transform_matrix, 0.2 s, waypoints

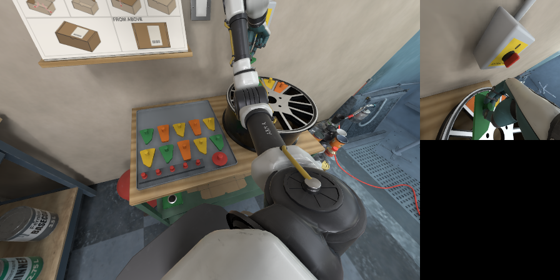R 495 -625 1119, 0 1 -100, 26 -97 -1, 9, tips 15 34 124, 24 58 125, 6 59 125, -10 40 62, -20 38 55. Base. Head -40 49. Camera 94 -55 1371, 44 -42 -80, -63 -77 5
matrix: 0.965 0.261 0.003 0.495 0.261 -0.965 0.006 -0.625 0.005 -0.005 -1.000 1.119; gripper: 0.009; thumb: 0.015 0.034 0.124; index: 0.024 0.058 0.125; middle: 0.006 0.059 0.125; ring: -0.010 0.040 0.062; little: -0.020 0.038 0.055
base: 0.000 0.000 0.000
head: -0.690 0.851

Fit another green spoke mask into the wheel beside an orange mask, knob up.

matrix: 0.998 0.065 -0.003 0.452 0.065 -0.998 0.001 -0.671 -0.003 -0.001 -1.000 1.106; gripper: 0.000; thumb: 0.016 0.045 0.121; index: 0.023 0.053 0.123; middle: 0.006 0.053 0.123
head: -0.689 0.851
